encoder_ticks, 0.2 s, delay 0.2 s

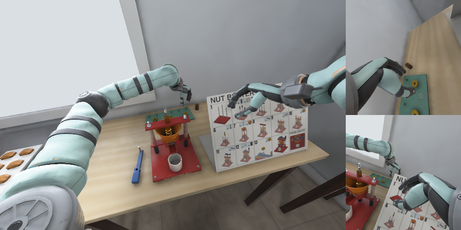R joints 97 57 -56 112 99 -62 78, 490 23 1109, -11 49 -86, 85 49 18, 26, tips 13 20 105, 20 59 105, 6 59 105. L joints 87 65 -63 83 96 -74 51, 657 252 985, -1 0 -100, -98 18 1, 44, tips 13 -12 105, 17 -67 105, 3 -71 105. Torso joints 193. Base. Head 28 29. Camera 175 43 1323, 66 41 -63, 46 -88 -9
3148,2695,1408,3323,3176,1344,2932,26,13,20,105,20,59,105,6,59,105,3036,2789,1334,2995,3139,1201,2627,44,13,-12,105,17,-67,105,3,-71,105,193,0,0,2048,2367,2381

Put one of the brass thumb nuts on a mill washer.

3148,2695,1408,3323,3177,1345,2932,26,13,20,105,20,59,105,6,58,105,2970,2694,1338,2826,3074,1315,2492,46,13,-10,105,17,-68,105,3,-70,105,193,0,0,2048,2366,2381
